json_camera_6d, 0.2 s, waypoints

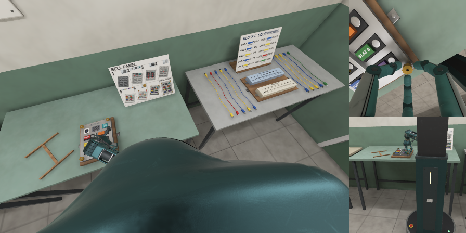R -403 203 791, 1 47 88, 69 64 -35, 31, tips 0 -24 152, 21 12 152, -20 12 152. Base. Head -17 62. Camera 1707, 0 -47 -88
{"arm": {"position": [-0.403, 0.203, 0.791], "rotation": [0.727, -0.610, 0.316, 0.687, 0.636, -0.352], "gripper": 0.031, "thumb": [0.000, -0.024, 0.152], "index": [0.021, 0.012, 0.152], "middle": [-0.020, 0.012, 0.152]}, "base": [0.000, 0.000, 0.000], "head": [-0.300, 1.080]}

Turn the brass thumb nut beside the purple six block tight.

{"arm": {"position": [-0.403, 0.203, 0.794], "rotation": [0.624, -0.687, 0.372, 0.781, 0.550, -0.295], "gripper": 0.031, "thumb": [0.000, -0.023, 0.152], "index": [0.021, 0.012, 0.152], "middle": [-0.021, 0.012, 0.152]}, "base": [0.000, 0.000, 0.000], "head": [-0.298, 1.080]}
